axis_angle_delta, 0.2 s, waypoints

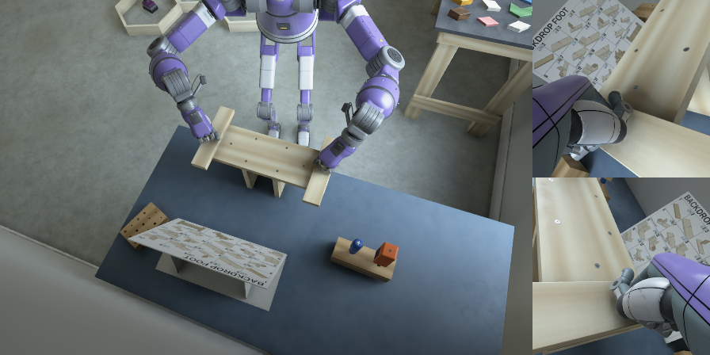R 587 -208 184, 0 -1 -100, 82 57 0, 0, tips 38 83 85, 20 44 64, 6 39 63, -10 38 59. L 662 199 180, 1 0 -100, -64 77 0, 0, tips 38 -81 84, 20 -43 64, 5 -40 64, -10 -38 59. Base. Camera 1165 132 1194, -40 -11 -91, -11 99 -8

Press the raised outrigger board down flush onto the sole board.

right position: -3.1 0.9 0.0; rotation: 0.06 1.00 0.01 0.3; thumb: 0.1 0.1 0.0; index: 0.0 -0.1 0.0; middle: 0.0 0.1 0.1; ring: 0.0 0.0 0.0
left position: 0.0 0.0 0.1; rotation: 0.39 0.89 0.22 0.1; thumb: -0.1 -0.1 -0.1; index: 0.0 0.1 0.0; middle: 0.0 0.0 0.0; ring: 0.0 0.0 0.0
base: 0.0 0.0 0.0
